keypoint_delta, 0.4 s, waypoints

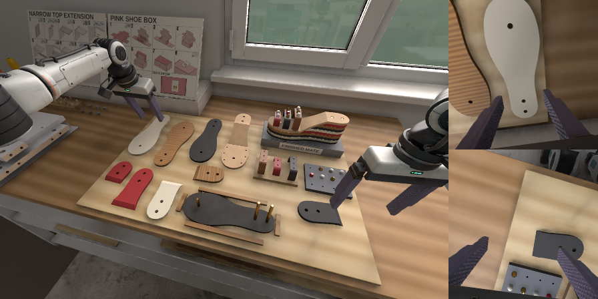R 327 401 223, 0 100 0, -99 0 12, 119. L -277 409 598, 8 96 28, -97 1 24, 69. Base. Camera 480, 0 70 71, 100 0 0

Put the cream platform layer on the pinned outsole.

R500500500 L500502503500500502500500502
